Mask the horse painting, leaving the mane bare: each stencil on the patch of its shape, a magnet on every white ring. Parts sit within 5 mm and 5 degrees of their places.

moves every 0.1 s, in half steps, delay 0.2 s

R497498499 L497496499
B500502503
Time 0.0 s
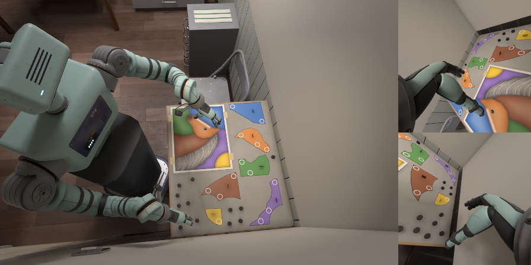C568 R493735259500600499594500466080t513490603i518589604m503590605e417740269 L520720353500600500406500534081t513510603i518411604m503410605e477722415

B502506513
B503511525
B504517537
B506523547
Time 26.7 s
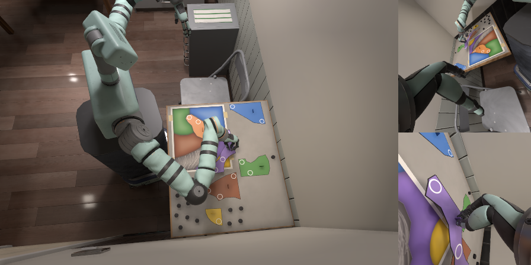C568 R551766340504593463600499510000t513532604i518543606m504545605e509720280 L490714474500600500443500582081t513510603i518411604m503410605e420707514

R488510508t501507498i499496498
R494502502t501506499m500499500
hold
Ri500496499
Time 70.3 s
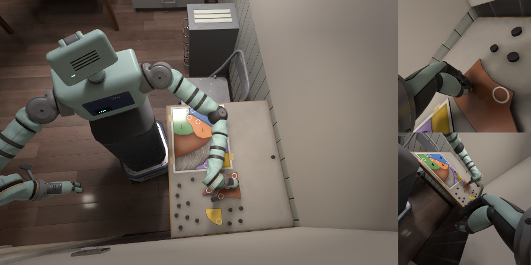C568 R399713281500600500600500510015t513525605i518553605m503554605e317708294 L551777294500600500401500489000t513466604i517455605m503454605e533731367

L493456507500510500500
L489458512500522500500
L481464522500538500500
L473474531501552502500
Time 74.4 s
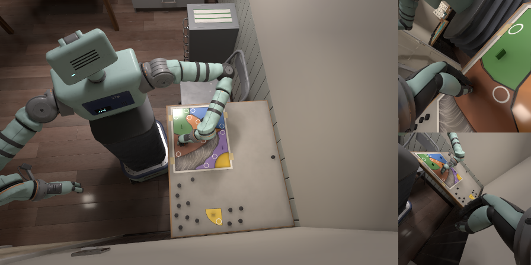C568 R399713281500600500600500510015t513525605i518553605m503554605e317708294 L495779348497600497599503512000t513467605i518455605m503455605e542722417

L501492502500502500500
L498494501500504500500
L498496501500506500500
L498500501
L498502501
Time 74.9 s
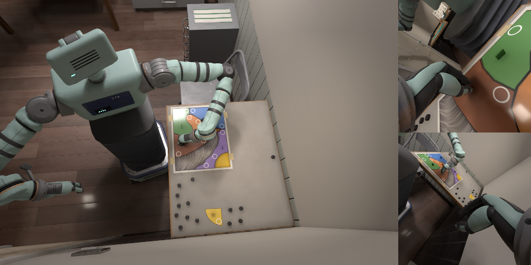C568 R399714281500600500600500510015t513525605i518553605m503554605e317708294 L496778348497600497599503510000t513467605i518455605m503455605e542721417

hold
L499500503
hold
hold
Lt501494498i499504499m501502499
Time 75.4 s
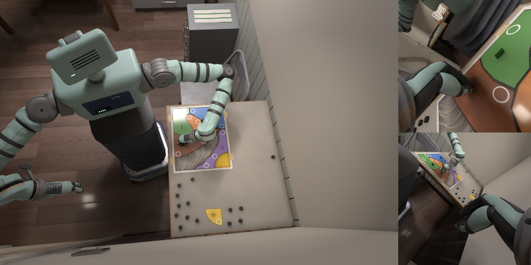C568 R399714281500600500600500510015t513525605i518553605m503554605e317708294 L495779348497600497600503508000t513467605i518455606m503455605e542722416

Lt500498500i500501500m500501500
Lt500501500i500499500m500499500
Lt500501500i500499500
Lt500502500i500498500m500498500
Lt500502500i500497500m500497500
Lt500506500i500494500m500494500
Lt500506500i500494500m500494500
L498492501t500505499
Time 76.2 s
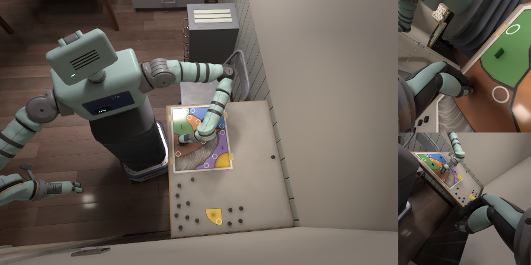C568 R399714281500600500600500510015t513525605i518553605m503554605e317708294 L495779348497600497600503508004t512469605i518453606m503453605e542722416

L500488500
L500478500
L500470500500498500500
L503468491500492500500
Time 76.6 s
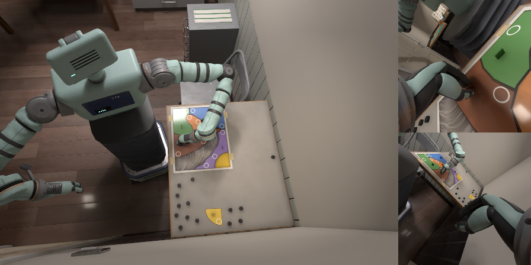C568 R399713281500600500600500510015t513525605i518553605m503554605e317708294 L496778348497600497600503508015t512475605i518447606m503447605e542721416

L509470477500482500500
L517474454500470500500
L526480434500460500500
L533486417500452500500
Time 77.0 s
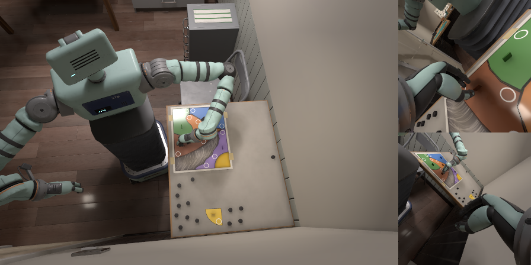C568 R399713281500600500600500510015t513525605i518553605m503554605e317708294 L497772345497600497599503516016t512475604i518447606m503447605e543717416

L539492404502446499500
L544494393501444497500
L545494388499442498500
L545496385499442498500
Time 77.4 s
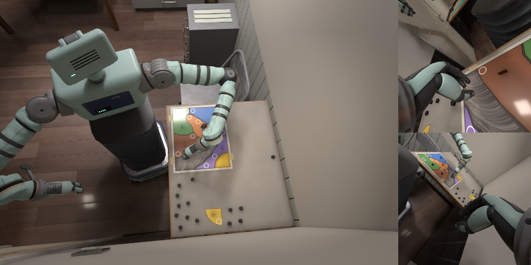C568 R399713281500600500600500510015t513525605i518553605m503554605e317708294 L504769328498600498587502549016t512475604i518447606m503447605e544720408

L545496385499442498500
L545496385499442498500
L545498385499442498500
L546498386499442498500
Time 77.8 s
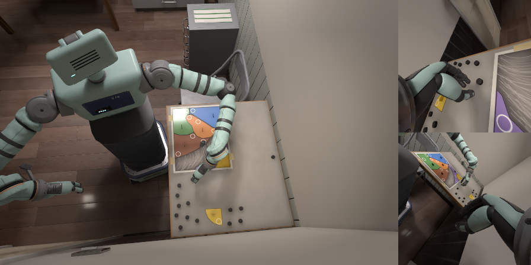C568 R399714281500600500600500510015t513525605i518553605m503554605e317708294 L515769302499600499558501581016t512475604i518447606m503447605e543724392

L544500390499444498500
L537506405501450497500
L529514425501458497500
L520516448499470498500
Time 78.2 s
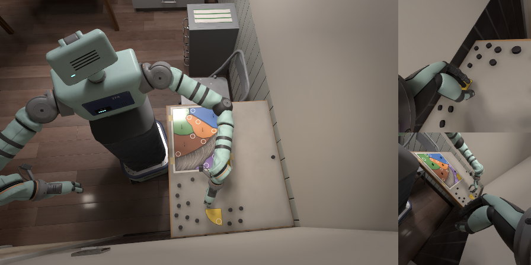C568 R399714281500600500600500510015t513525605i518553605m503554605e317708294 L525769277499600500519500598016t512475604i518447606m503447605e537726372

L512514468499482498500
L507508486498490497500
hold
hold
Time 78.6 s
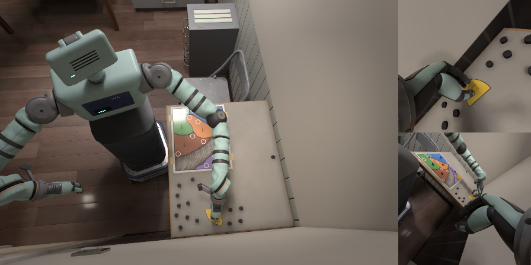C568 R399714280500600500600500510015t513525605i518553605m503554605e317708294 L530773264499600501495499600016t512475604i518447606m503447605e531727360

L499498503
hold
L498498501
hold
hold
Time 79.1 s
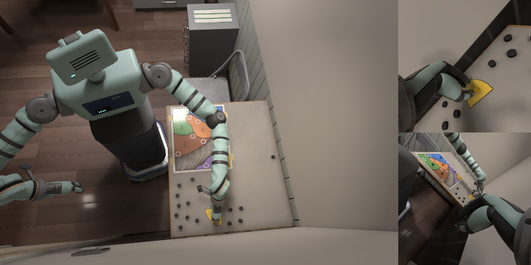C568 R399714281500600500600500510015t513525605i518553605m503554605e317708294 L531773263500600500494500600016t512475604i518447606m503447605e531728360

L498510501
L498524501
L498524501
L498518501t500498500i500504500m500503500
L498510501t500495500i500506500m500505500
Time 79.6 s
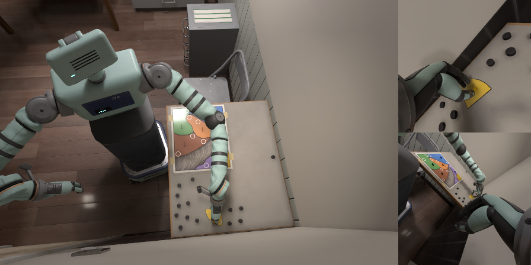C568 R399714281500600500600500510015t513525605i518553605m503554605e317708294 L531776263500600500494500600016t512475604i518447606m503447605e530729360

L499504503
Lt500496500m500504500
Lt500499500i500502499m500501500
L499496503t500496499i500504498m500502499
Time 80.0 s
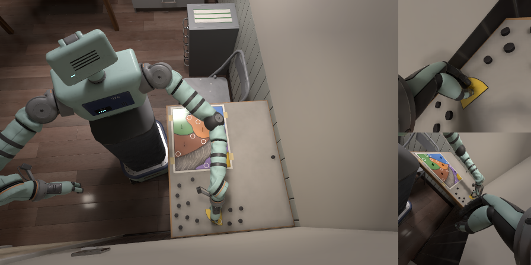C568 R399714280500600500600500510015t513525605i518553605m503554605e317708294 L531780262500600500494500600008t513472604i518452606m503451605e529731359

Lt500499500i500501500m500501500
Lt500498500i500501500
L499492503t501495498i499503499m500502499
L499488503t501494498
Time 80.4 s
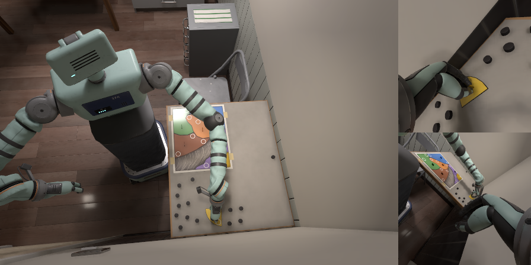C568 R399714281500600500600500510015t513525605i518553605m503554605e317708294 L530780263500600500494500600003t513469604i518455605m503453605e529731359

L499478503i500504499m500502499
L498468501
L498460501t500496499i500504499
L501456504501502502500
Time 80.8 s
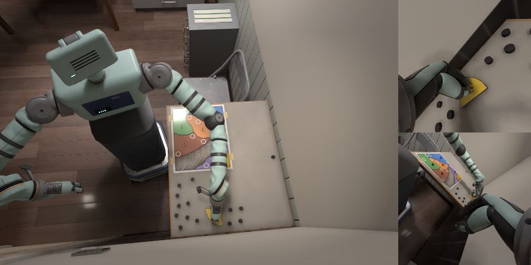C568 R399714281500600500600500510015t513525605i518553605m503554605e317708294 L531778263500600500494500600000t513467603i517455605m503454604e529730360

L503456515501510502500
L504458527500520500500
L511466545500534500500
L517474564500546500500
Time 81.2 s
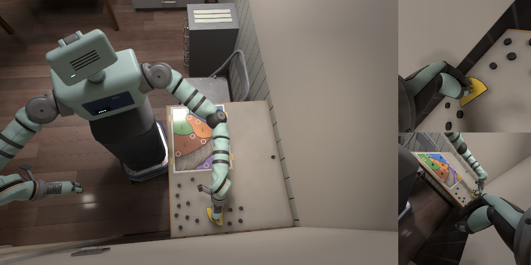C568 R399714280500600500600500510015t513525605i518553605m503554605e317708294 L531769264500600500497500600000t513468604i518456605m503454605e532726361

L521482580498556501500
L525488594501564502500
L526492603501566502500
L526494606501566502500
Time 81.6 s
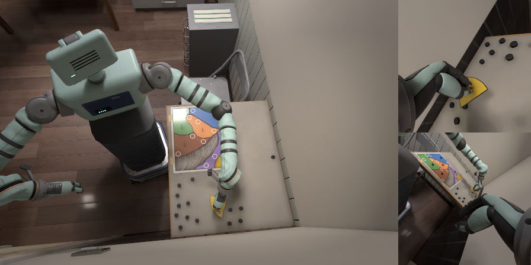C568 R399714281500600500600500510015t513525605i518553605m503554605e317708294 L534763277500600500530500595000t513468604i518456605m503454605e538724371

L527496607501568502500
L528498609501568502500
L528502609503568501500
L526506606502566499500
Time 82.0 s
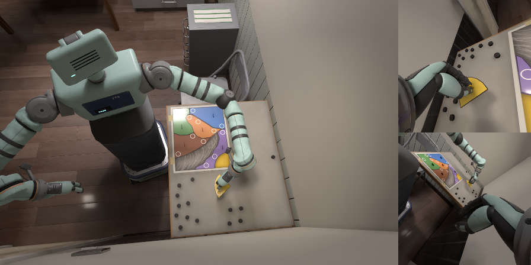C568 R399713281500600500600500510015t513525605i518553605m503554605e317708294 L540762299500600499572500569000t513468604i518456605m503454605e542723384

L523520591503558501500
L519532574503548501500
L513534554503534501500
L506528534502522499500
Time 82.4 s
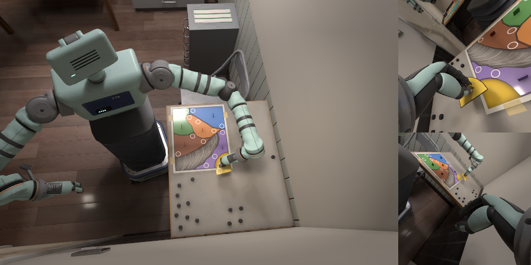C568 R399713281500600500600500510015t513525605i518553605m503554605e317708294 L546765321500600499596500528000t513468604i518456605m503454605e544721393

L502514518
hold
L498498504500502500500
hold
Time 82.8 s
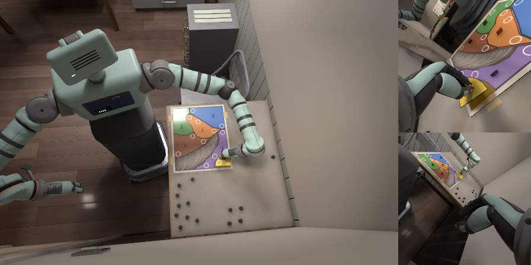C568 R399714281500600500600500510015t513525605i518553605m503554605e317708294 L548771329500600500600500510000t513468604i518456605m503454605e544723396

hold
hold
L501514502504492507500
L503530501509484513500
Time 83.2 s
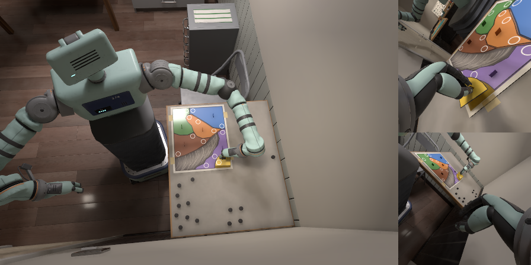C568 R399713281500600500600500510015t513525605i518553605m503554605e317708294 L548771330500600500600500509000t513468604i518456605m503454605e544723396

L500530500507488510500
L498522501
L498514501
L499506503500500500500
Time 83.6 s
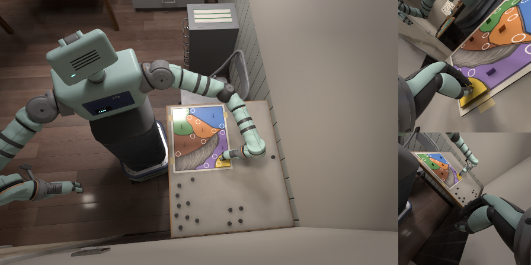C568 R399714281500600500600500510015t513525605i518553605m503554605e317708294 L548777330493600504598506517000t513468604i518456605m503454605e543726393

hold
hold
L498500501
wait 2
L497496499500496500500
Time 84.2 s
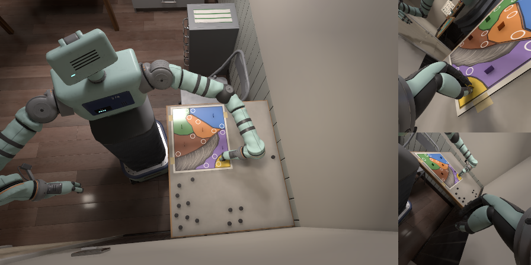C568 R399713281500600500600500510015t513525605i518553605m503554605e317708294 L548779330493600504598506517000t513468604i518456605m503454605e542727393

L497496499500494500500
hold
L497498502t500497499m500501500
Lt500499500i500501500
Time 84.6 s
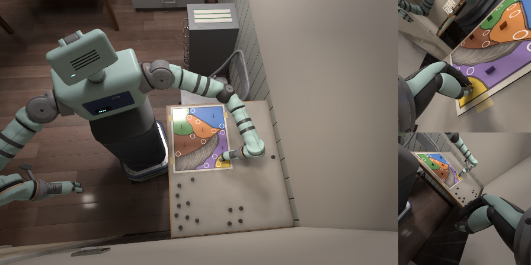C568 R399714281500600500600500510015t513525605i518553605m503554605e317708294 L548779329493600504598506519000t513468604i518456605m503454605e542727393

L498498501t500501500i500499500m500499500
Lt500501500i500498500m500498500
Lt500502500i500498500m500497500
Lt500502500i500497500m500497500
Lt500505500i500493500m500495500
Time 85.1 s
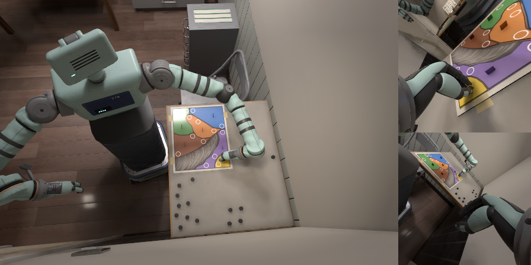C568 R399714281500600500600500510015t513525605i518553605m503554605e317708294 L548779329493600504598506519002t512469604i518455605m503453605e542727393

Li500493500
hold
L498492501
L498484501m500499500
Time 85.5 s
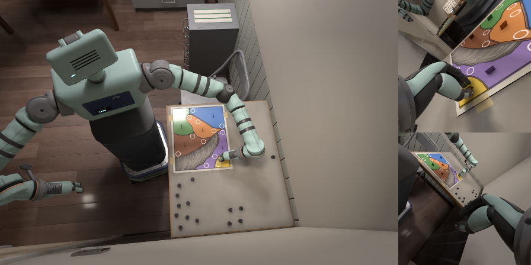C568 R399713281500600500600500510015t513525605i518553605m503554605e317708294 L548779329493600504598506519012t512473604i518449605m503448605e542727393

L498474501
L498464504499490498500
L497454502497472495500
L497452502496462491500
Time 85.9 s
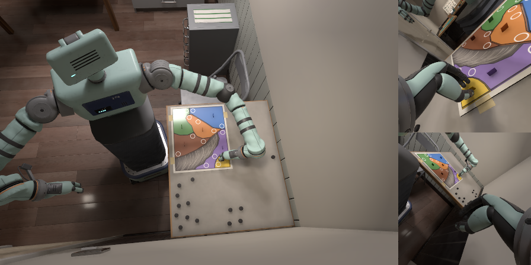C568 R399713281500600500600500510015t513525605i518553605m503554605e317708294 L548776329493600504598506519015t512474604i518447605m503447605e543726394

L498462504496464491500
L497474502497472492500
L498482501
L498488501500496500500
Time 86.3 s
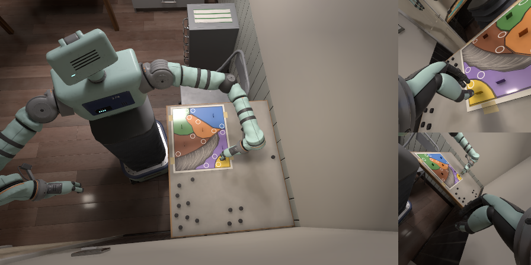C568 R399713281500600500600500510015t513525605i518553605m503554605e317708294 L548767330499600500591501542015t512474604i518447605m503447605e544720404

L498492501
hold
hold
hold
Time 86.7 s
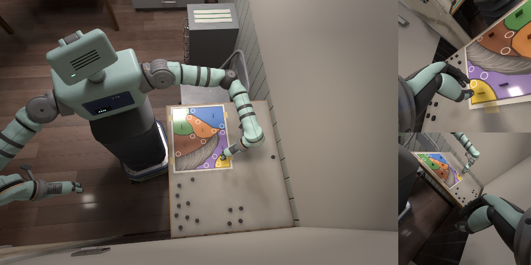C568 R399714280500600500600500510015t513525605i518553605m503554605e317708294 L548765329500600500588500548015t512474604i518447605m503447605e545718406

R498486504e492474506 L498486501e498500497
R498470504e484440516 L498470501e497488495
R498456504497500499500e485424517 L498454504e495472496
R496446505e491426516 L498446504e495464496
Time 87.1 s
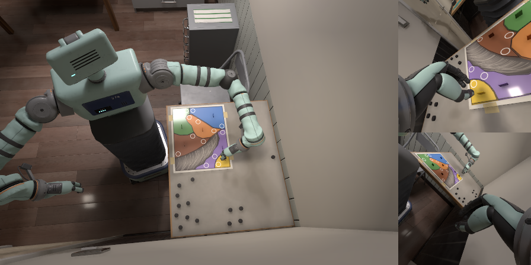C568 R399712281500600500600500510015t513525605i518553605m503554605e317705294 L548764329500600500588500548015t512474604i518447605m503447605e545718406

R497450502e496438512 L498452504e496466493
R499460498e498448508 L498458501e494468495
R499464498e500452507 L499462498e494468495
R499464498e500454507 L499464498e494468495
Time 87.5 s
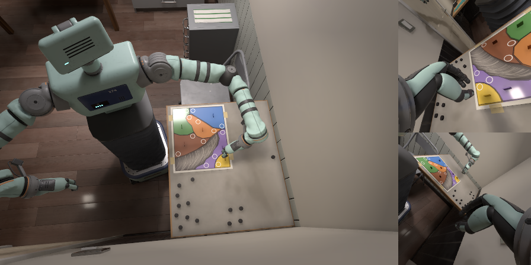C568 R399702281500600499600500510015t513525605i518553605m503554605e314689298 L548754330500600500588500548015t512474604i518447605m503447605e544710406

R497470499e498456508 L498470501e494472495
R498484501502500499500e499470506 Le494484495
hold
R498500501500500500500
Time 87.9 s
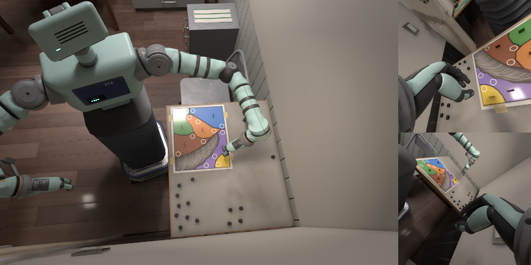C568 R399694281500600499600500510015t513525605i518553605m503554605e313678300 L548746329500600500588500548015t512474604i518447605m503447605e542703405

hold
hold
hold
B507498496
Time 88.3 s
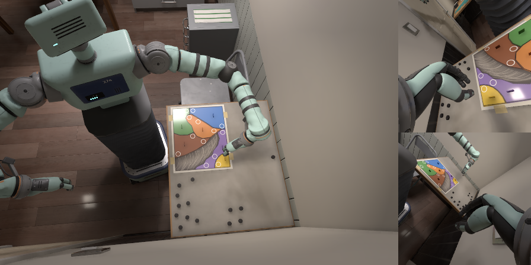C568 R399695280500600500600500510015t513525605i518553605m503554605e313677300 L548746329500600500588500548015t512474604i518447605m503447605e542702405

B520493490
B532489484
B536487482
B531489485
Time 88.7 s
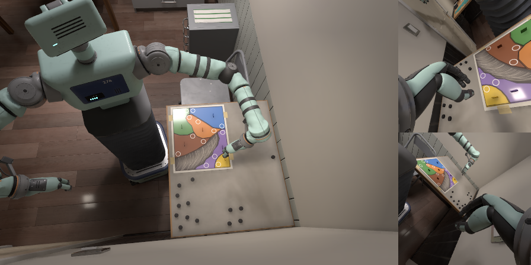C568 R398693279500600499600500508015t513525605i518553605m503554605e312677297 L547746326500600499588500547015t512474604i518447605m503447605e542702398

B518494492
hold
hold
hold
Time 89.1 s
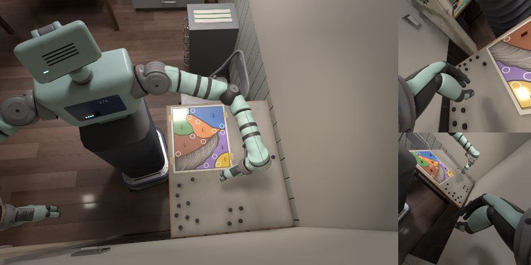C568 R393696259500600502600500504015t513525605i518553605m503554605e308677288 L544747300500600502590499543015t512474604i518447605m503447605e543702380

hold
hold
hold
hold
